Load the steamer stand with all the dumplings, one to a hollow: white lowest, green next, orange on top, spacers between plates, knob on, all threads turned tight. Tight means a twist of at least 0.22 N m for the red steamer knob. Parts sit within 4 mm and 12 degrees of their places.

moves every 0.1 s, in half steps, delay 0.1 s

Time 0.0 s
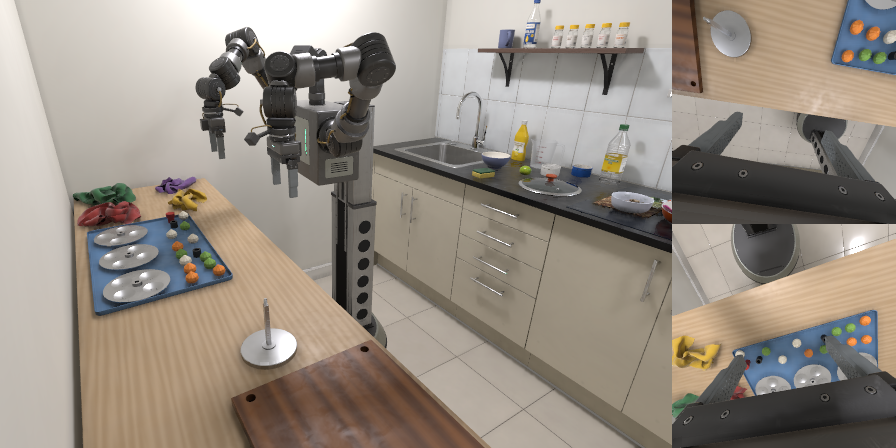C523 R397584599500600500545500411110e413495665 L466583500500600500455500589110e523506527

hold
B500500502
B500500507
B500500514
B500500521
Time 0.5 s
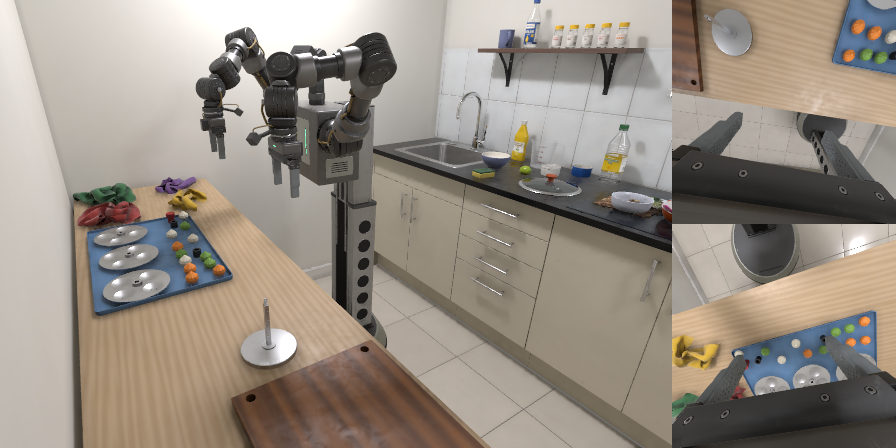C523 R398584598500600500546500411110e413495665 L468583499500600500454500589110e524506527

L503500500 B500500528
L504500499 B500500535
R502500499 B500500542
B500500548
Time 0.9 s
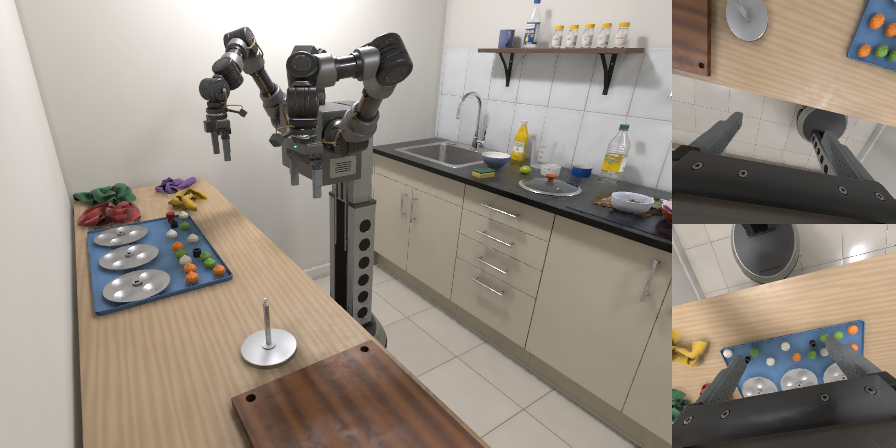C523 R405584589500600500555500417110e413495656 L485583498500600500445500584110e538506531

B500500554
B500500559
B500500564
L501500502 B500500569
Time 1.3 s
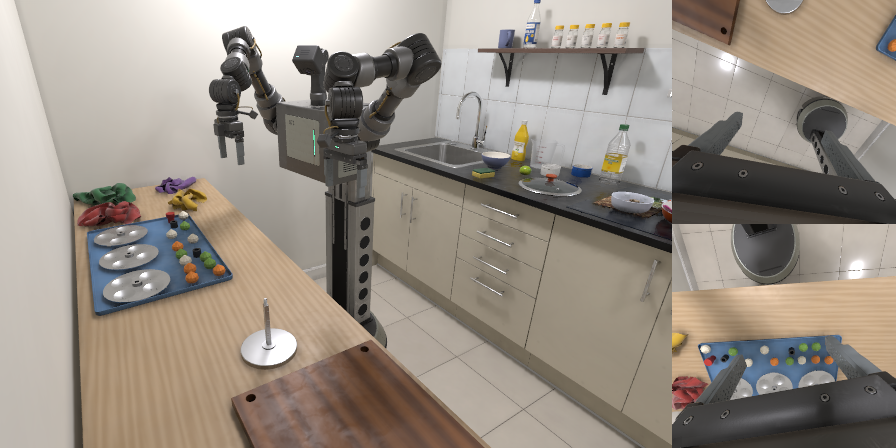C523 R416584577500600500566500425110e415495646 L509583498500600500434500575110e554506538

B500500573
R503498500 B500500577
L501498502 B500500580
B500500584
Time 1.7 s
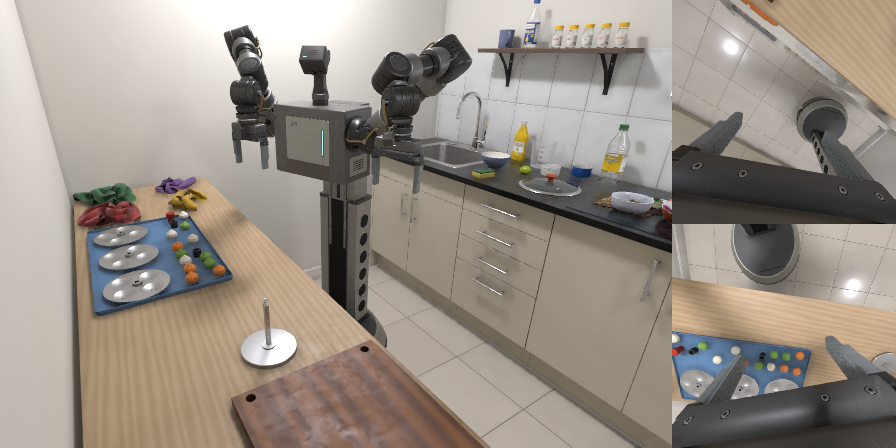C523 R439584560500600500583500444110e422495626 L548583507500600500418500557110e584506558

L501498502 B500500586
L501500502 B500500586
B500500588
R498500501 B500500589
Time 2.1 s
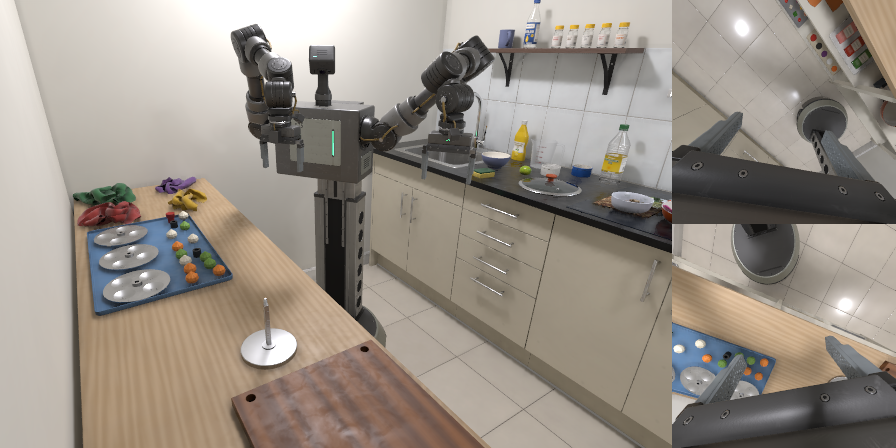C523 R463584551500600500593500463110e429495613 L580583522500600500407500537110e602506577

B500500589
B500500588
B500500587
B500500585
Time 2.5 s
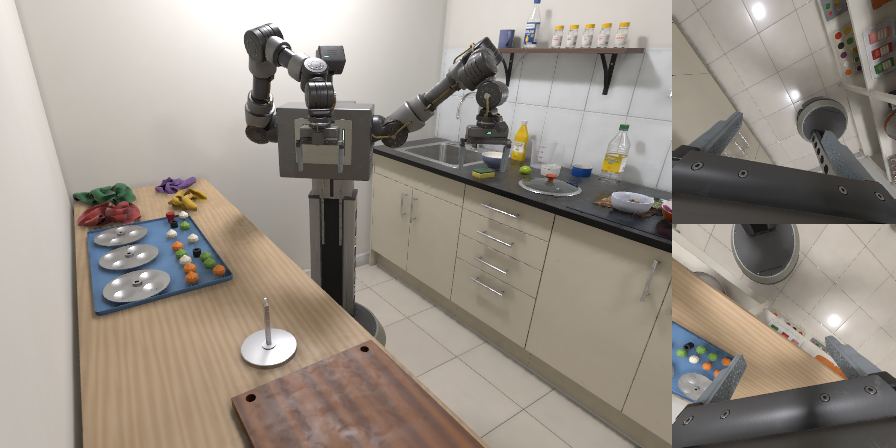C523 R492584547500600500599500488110e444495598 L613584549500600500401500512110e620506607

L498498501 B500500582
B500500579
B500500576
B500500572
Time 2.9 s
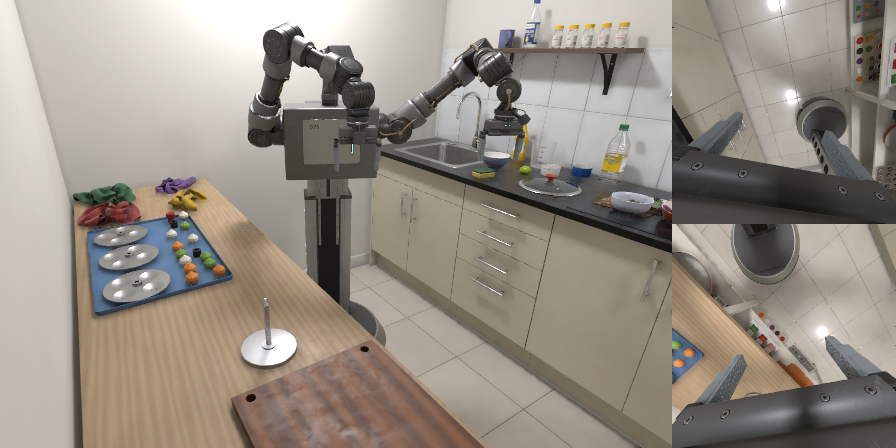C523 R522584550500600500599500514110e464495587 L638583584500600500401500486110e630506647

B500500567
R497500500 B500500562
B500500557
B500500551
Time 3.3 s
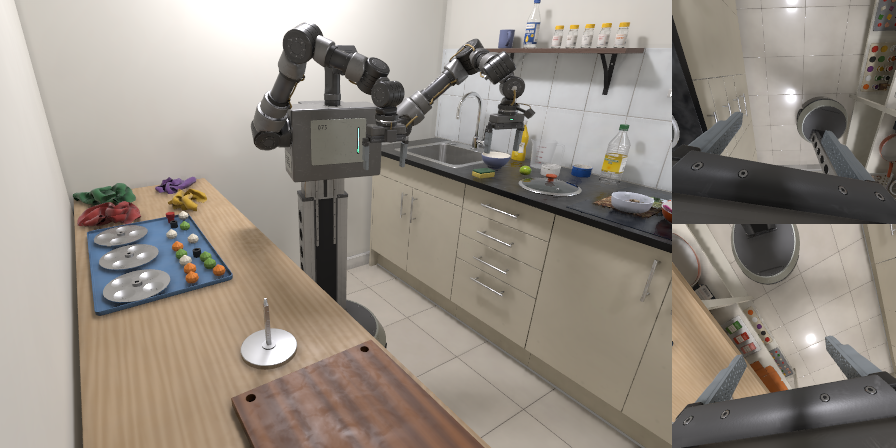C523 R542584558500600500595500532110e478495582 L650583612500600500405500468110e630506672

L497500497 B500500546
B500500539
B500500533
L499498498 B500500526
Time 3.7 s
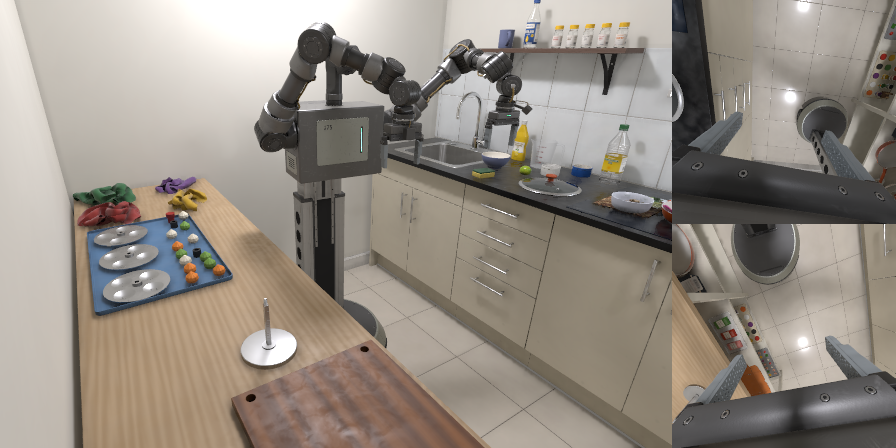C523 R552584563500600500591500542110e486495581 L654584629500600500409500458110e629506685

B500500519
R496500498 B500500512
L497500497
B506500500
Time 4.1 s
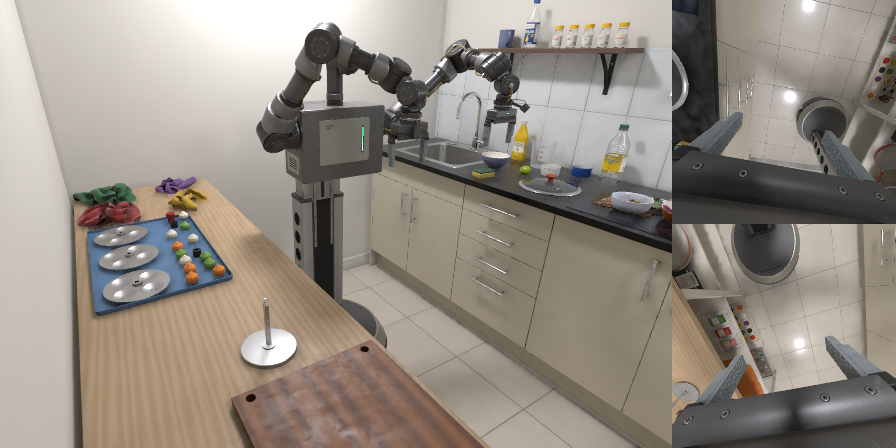C523 R557584566500600500588500547110e491495581 L655583637500600500412500453110e627506693

B515500499
L502500496 B527500500
B538500500
R505504491 B548500500
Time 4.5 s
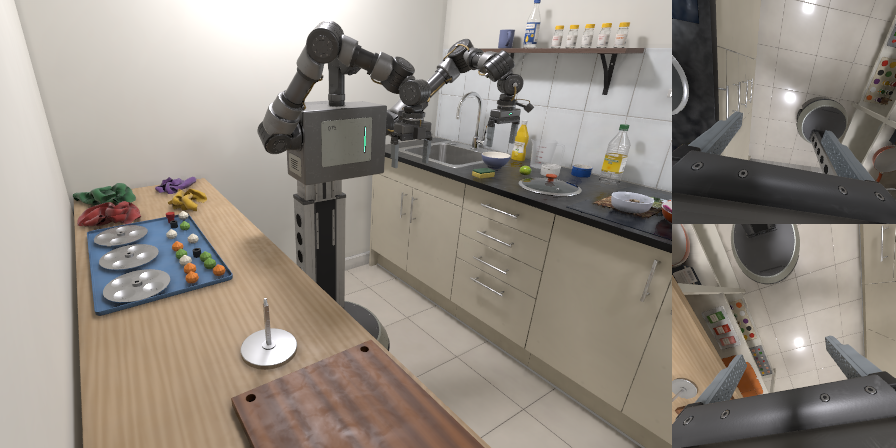C523 R560584560500600500588500547110e493495576 L658583631500600499412500453110e630506688

B556500499
B562500500
B567500500
B569500500
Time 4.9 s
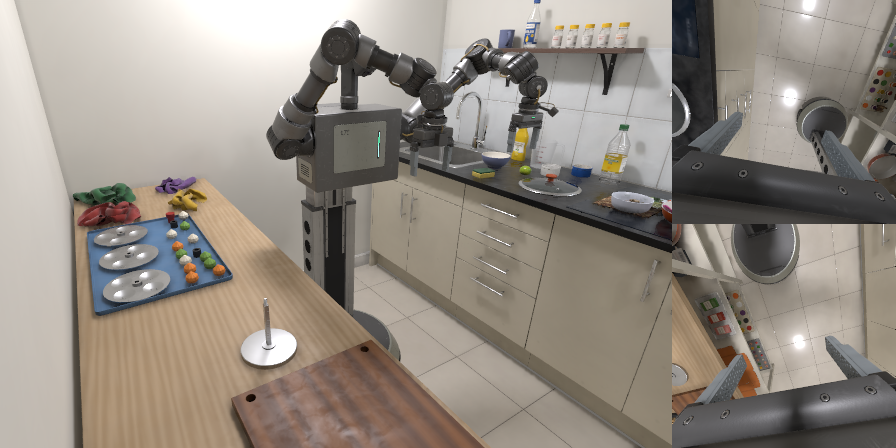C523 R571584538500600500588500547110e504495556 L670583609500600500411500453110e640506668

B569500500
B568500500
B565500500
B558500500
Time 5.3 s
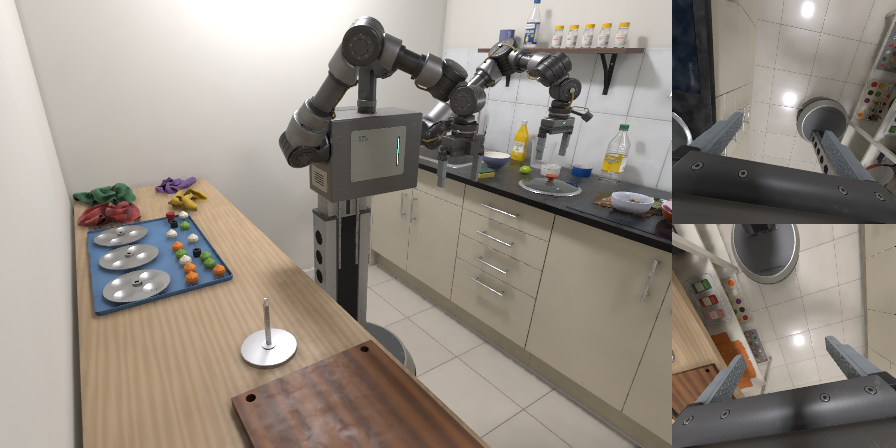C523 R587584510500600500588500547110e520495525 L685584580500600500411500453110e657506637

B552500500
B543500500
B533500500
B522500500
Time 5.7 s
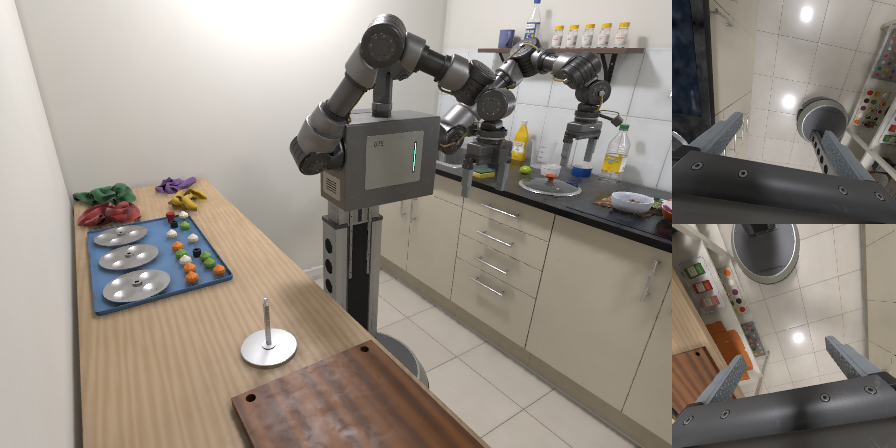C523 R595584494500600500588500547110e527495511 L693584565500600500411500453110e664506623

B510500500
B502500496
B499500489
B499500479
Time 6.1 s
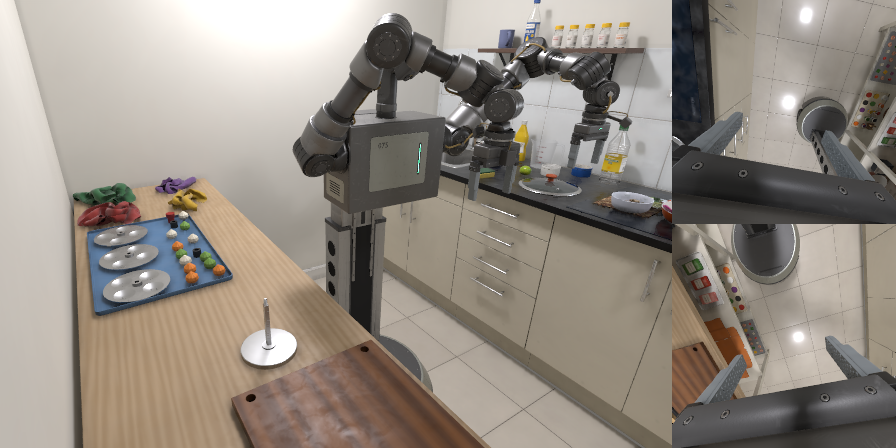C523 R596584491500600500589500546110e530495506 L695583561500600500411500454110e667506617

L499500496 B500500470
R499502493 L499502490 B500500461
B501500452
B500500444
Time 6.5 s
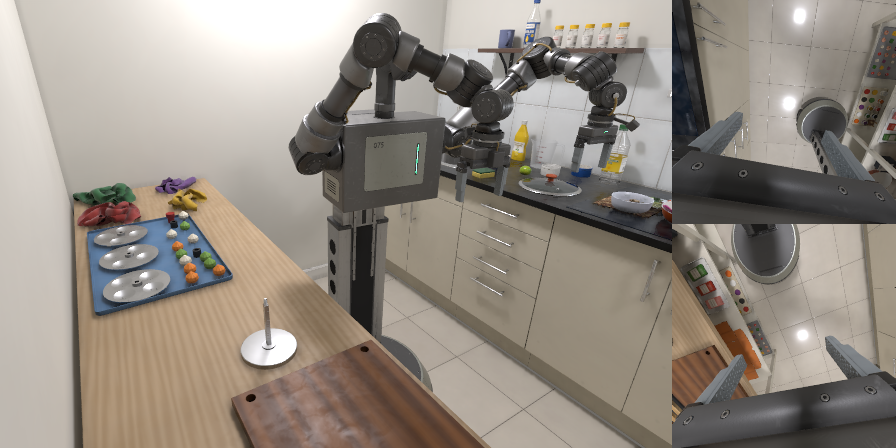C523 R585584484500600500593500536110e521495507 L691584542500600500407500464110e669506602

R496498501 B500500438
L497498500 B500500432
R497500500 B500500426
B500500422
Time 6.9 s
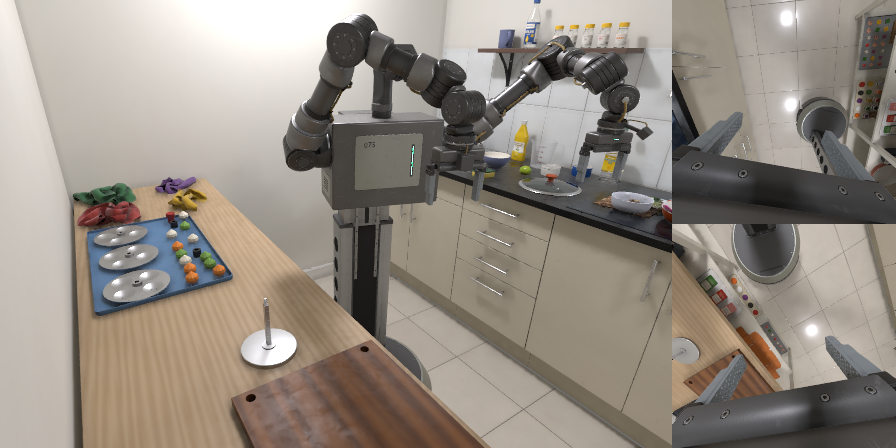C523 R564584476500600500599500517110e505495511 L679583513500600500401500483110e670506575

B500500418
L497498500 B500500415
B500500414
B500500415
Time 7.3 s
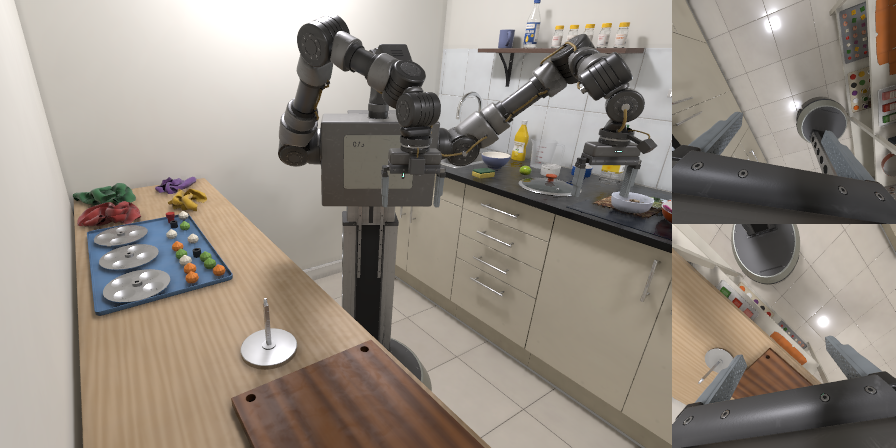C523 R540584472500600500600500496110e492495517 L660583483500600500400500504110e665506550

B500500417
B500500418
B500500420
B500500424
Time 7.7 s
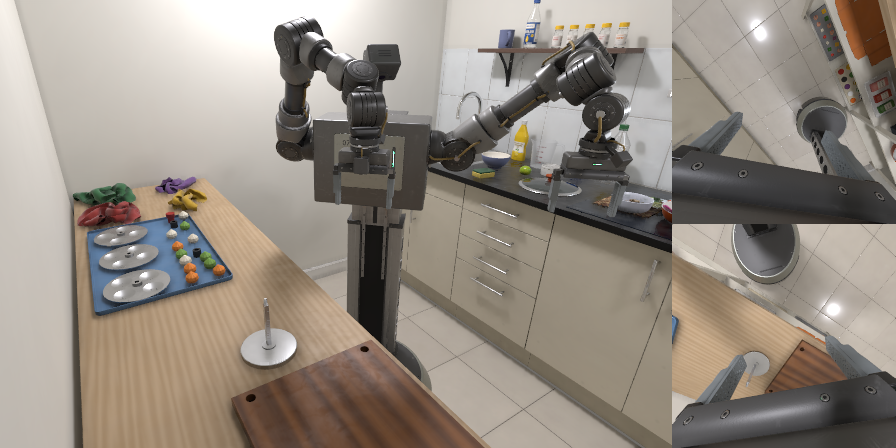C523 R512584474500600500596500472110e477495529 L632583456500600500404500528110e653506519

B500500431
B500500437
L503500503 B500500444
L504500502 B500500451
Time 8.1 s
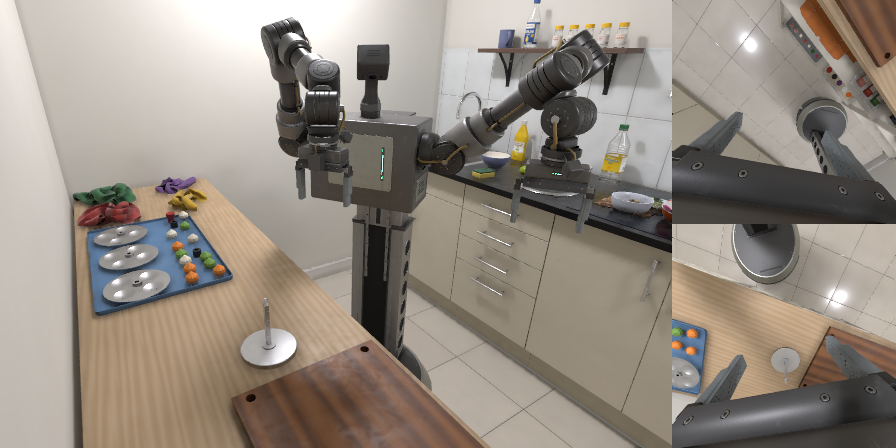C523 R488584481500600500588500452110e464495544 L601583437500600500412500548110e632506492

B500500460
B500500468
R502500499 L501500502 B500500477
L504500502 B500500487
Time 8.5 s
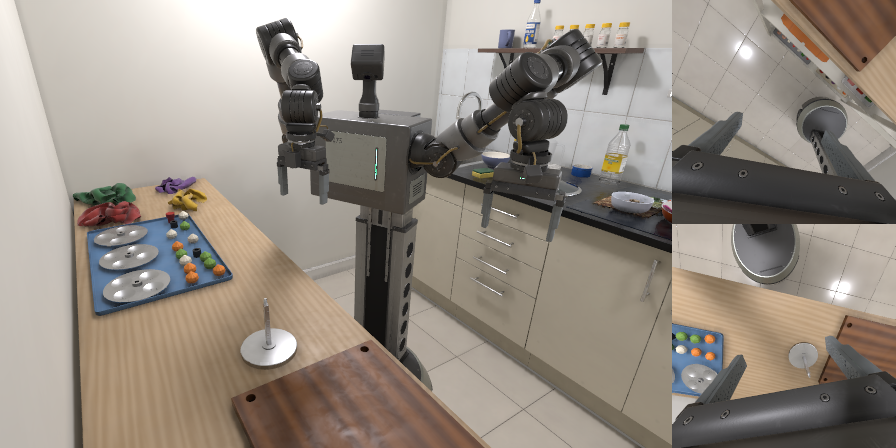C523 R479584486500600500583500444110e461495550 L587583432500600500417500556110e624506484

R504500499
hold
hold
hold
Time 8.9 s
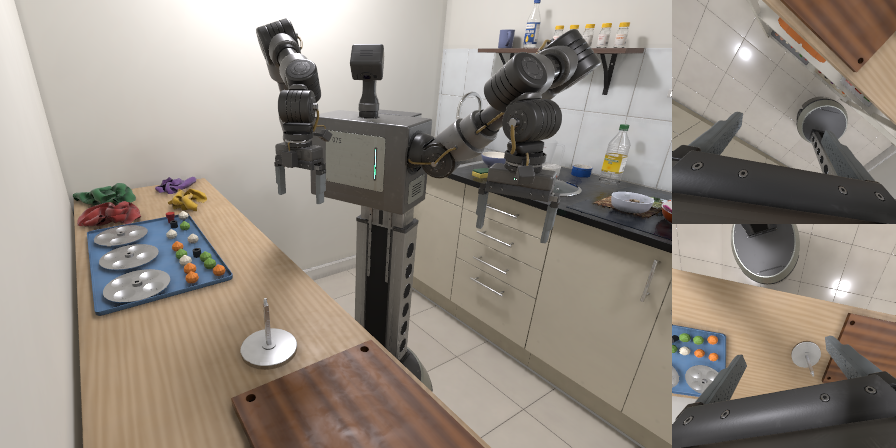C523 R478584486500600500582500443110e460495552 L586583431500600500418500557110e622506482

L498498501
hold
hold
hold
R481512511502516499496
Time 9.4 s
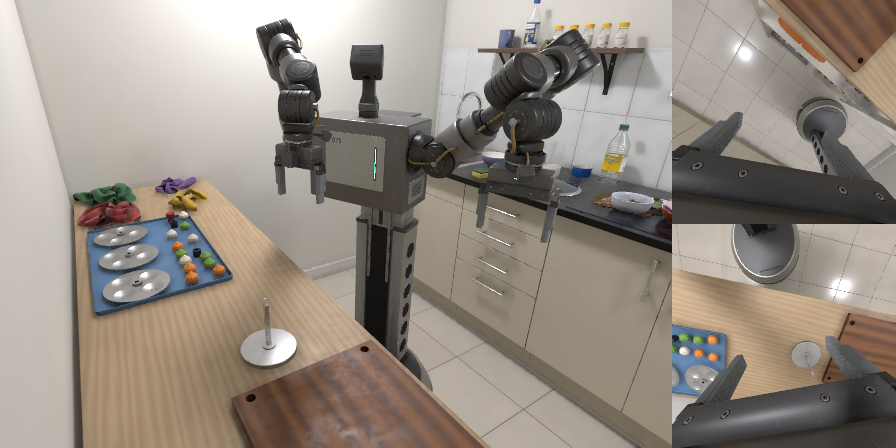C523 R478584486500600500582500443110e461495552 L586583431500600500418500557110e623506482

R460526523503534497491
R436540535505550496500
R421550543503562495488
R416554546505568493500
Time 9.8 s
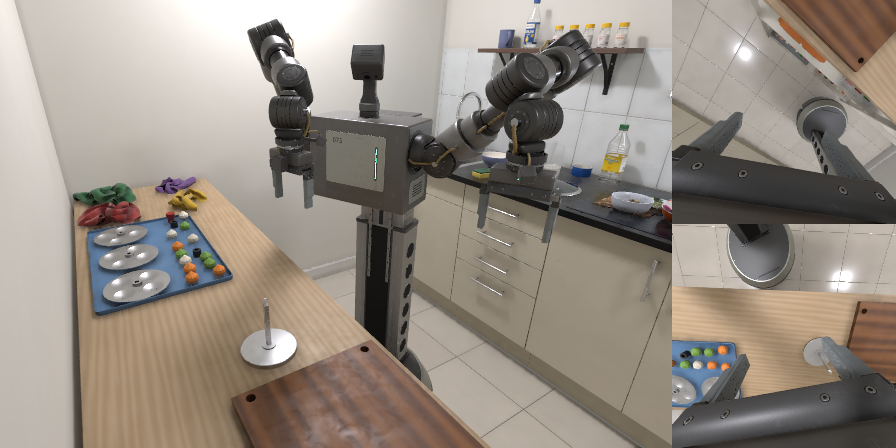C523 R471589490502600502568500427101e452496552 L586583431500600500418500557110e623506482

R415554548505570493494e384534517
R416552546502568493500e373548523
R416554546502568493494e372556531
R416554546502570493500e387556540
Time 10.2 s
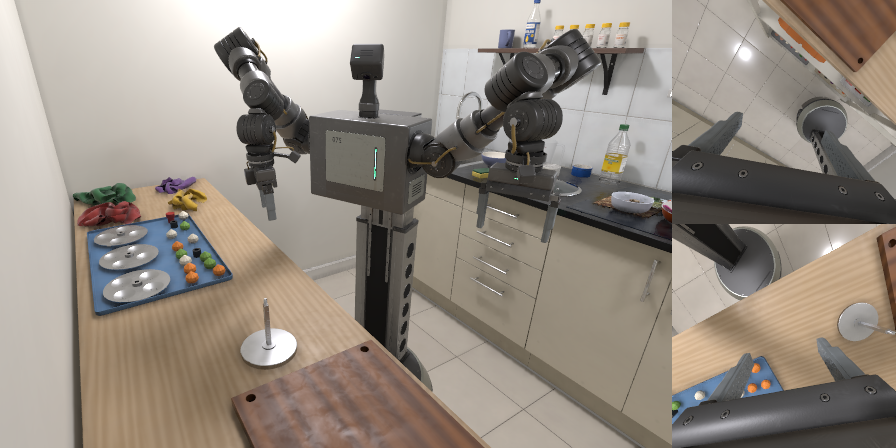C523 R453600500508600502525500403088e428503556 L586583431500600500418500557110e623506482

R417554544499570493495e391562547
R417552544499568493500e397562555
R417552544499568493494e405564561
R417554544498568494500e416564568
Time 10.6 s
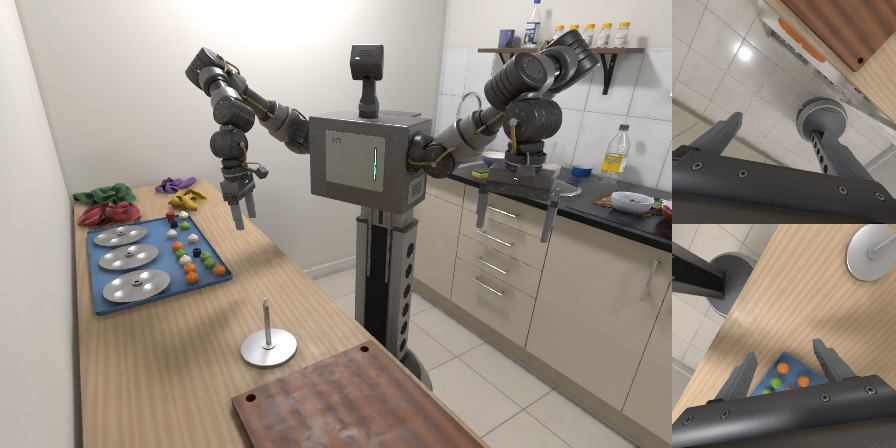C523 R436611509513599497476500403077e405515566 L586583431500600500418500557110e623506482

R415556542495570494494e417576575
R415554542495570494500e428572579
R414552543495568494494e439570583
R412552542495568497500e450566581
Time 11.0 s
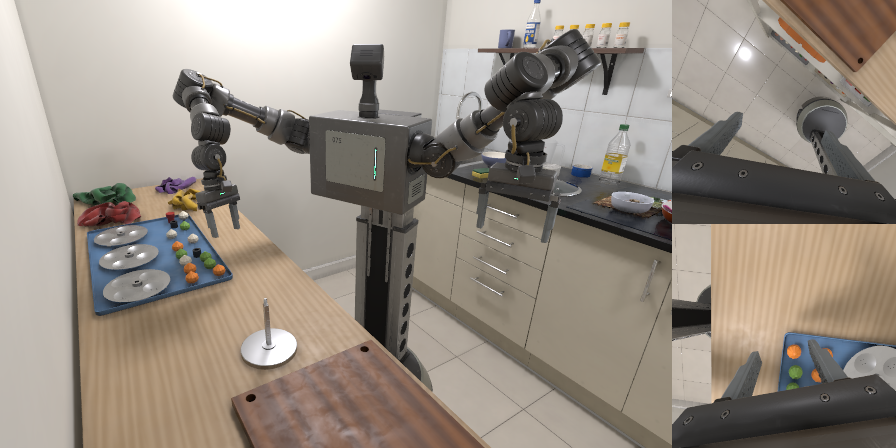C523 R418623518514598487432500427065e388530581 L586583431500600500418500557110e623506482

R412554542493568498494e457568583
R412554542493570498500
R411554543493570498494
R411552543492568499500
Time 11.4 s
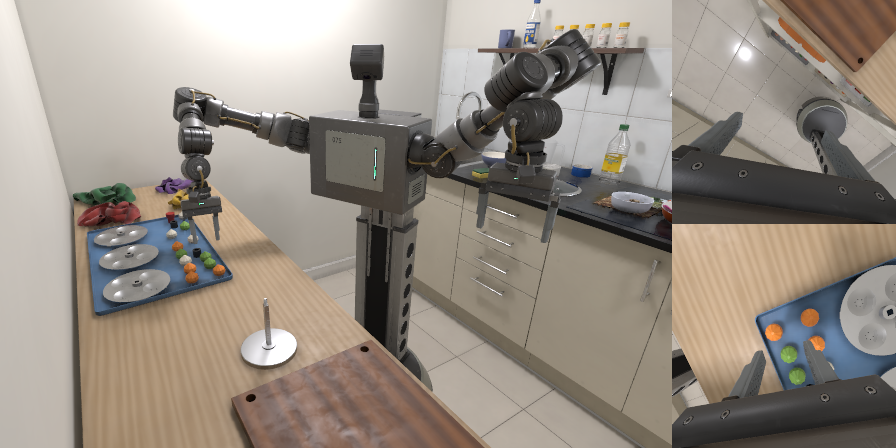C523 R400634527508597477405500469053e379544598 L586583431500600500418500557110e623506482

R415552542493566501497e485558567
R427544537494556502500e491550552
R445532528496542501500e495534535
R467516514497524503500
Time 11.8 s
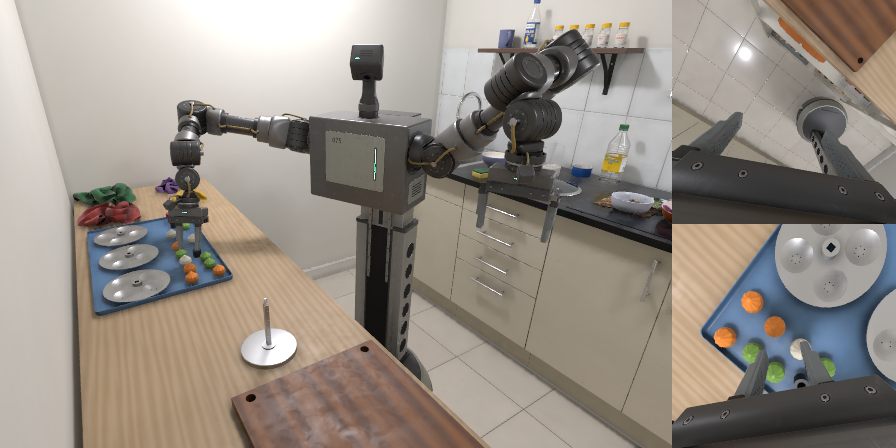C523 R383645536496596471401500514044e376555612 L586583432500600500418500557110e622506482

R488506505498510501500
hold
hold
hold
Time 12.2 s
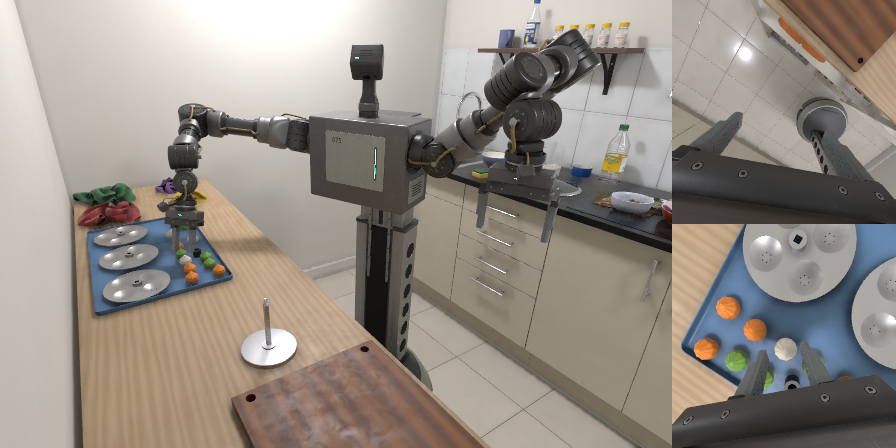C523 R379647537492595470403500526044e375557614 L586583431500600500418500557110e623506482

hold
R500518500500500500497
R502534499
R500546500
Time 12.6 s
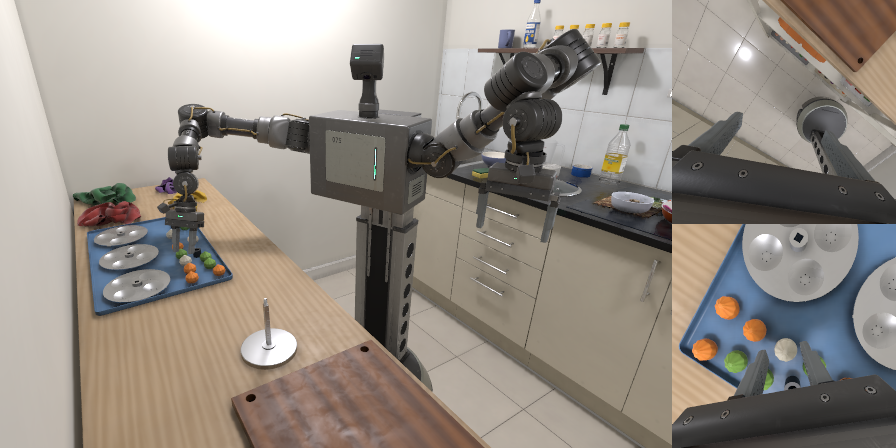C523 R379649537492595470403500525041e375558614 L586583431500600500418500557110e623506482

R499542498
R500526500
hold
hold
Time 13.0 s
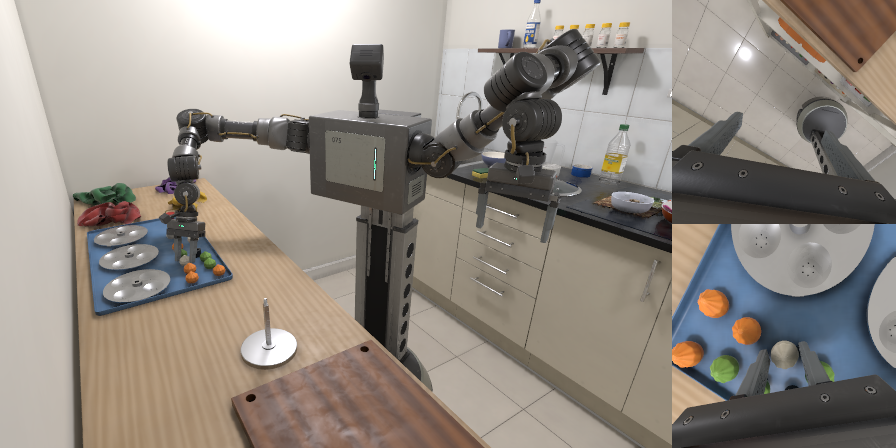C523 R379656537492595470403500525041e375562612 L586583431500600500418500557110e623506482

R501500502500500500497
hold
R498500501500500500497
hold
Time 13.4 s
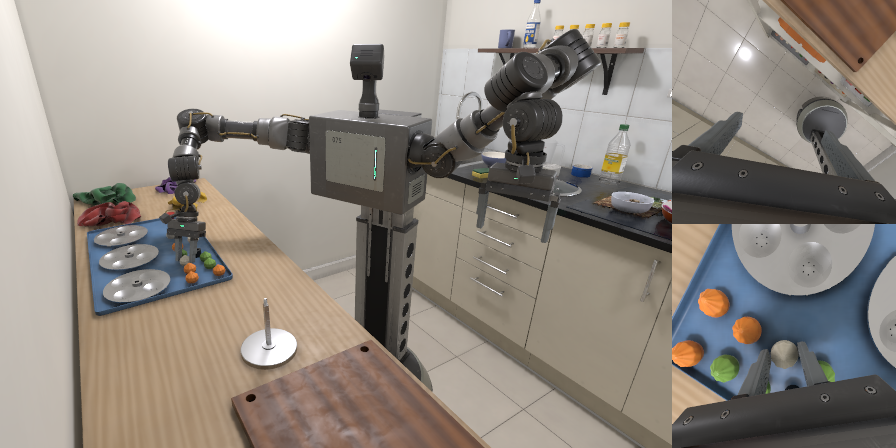C523 R379656537492595470403500525037e375562612 L586583431500600500418500557110e623506482

R500500500500500500497
hold
R500496500
R500474500
R496452501500500500497
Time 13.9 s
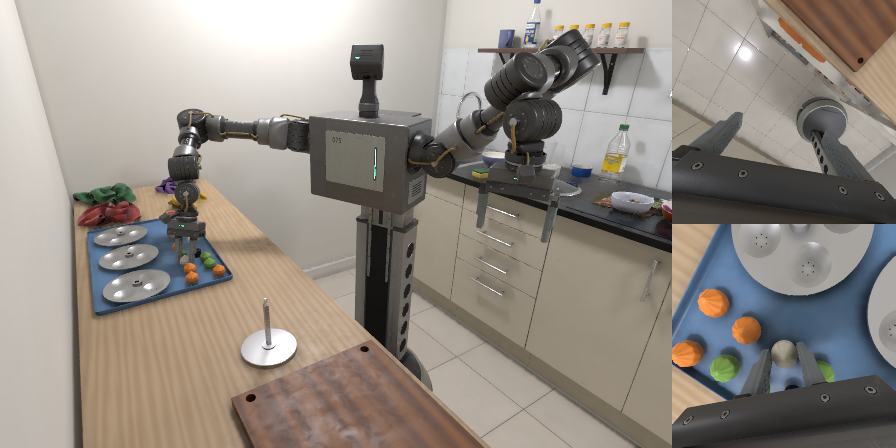C523 R379656537492595470403500525035e375562612 L586583431500600500418500557110e623506482

R478438511500502500500
R454440526500504500500
R427464540500506500500
R409490547500508500497
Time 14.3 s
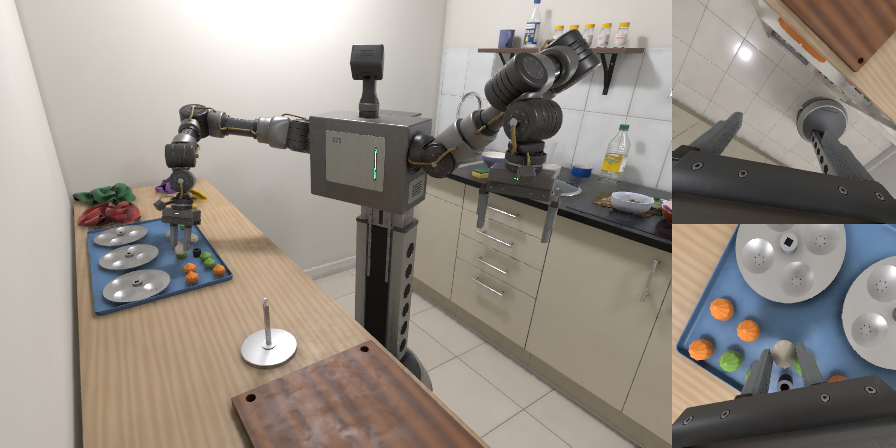C523 R374645540492595470404500527033e376558618 L586583431500600500418500557110e623506482

R400504552500510500500
R400504552500510500500
R403502552501510502500
R403502552501510502500
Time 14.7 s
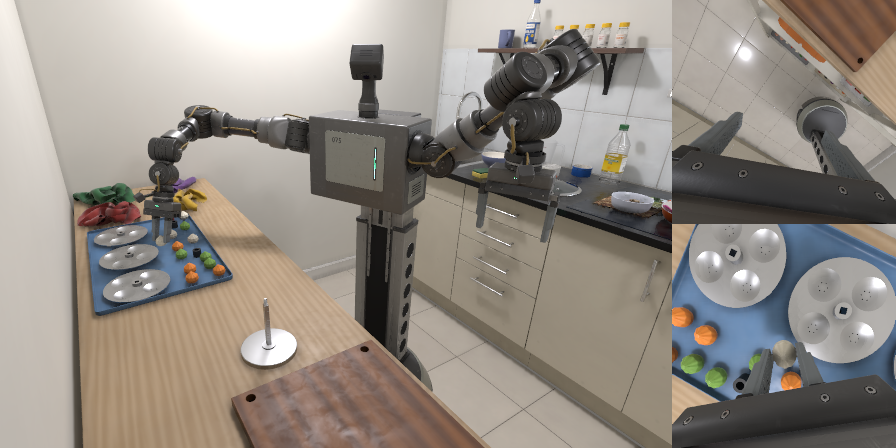C523 R354644550490595470405501533032e377560627 L585583431500600500418500557110e623506482

R403502552500510500497
R400504552500510500500e500498500
R400502552501510502500e497502487
R402502551501510502500e495508478
